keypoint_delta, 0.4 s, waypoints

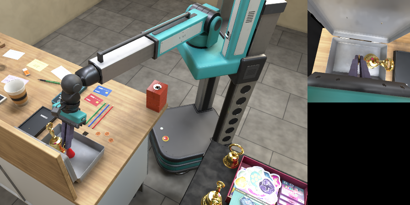R -319 911 621, -19 93 -32, -87 0 50, 7. Camera 1144, 2 73 69, 100 -3 0

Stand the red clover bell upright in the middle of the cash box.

R500504500535500481466500518
